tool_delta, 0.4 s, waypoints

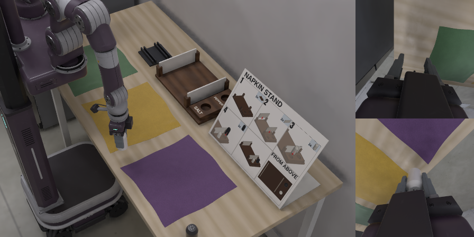R -203 1305 1156, 0 100 0, -15 0 -99, 39. L -458 1260 1922, -1 100 0, 53 0 -85, 56. Base. Camera 1404, 0 72 70, 100 0 0

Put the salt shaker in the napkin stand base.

R518450450500499490461 L500500500500500500500 B500500500
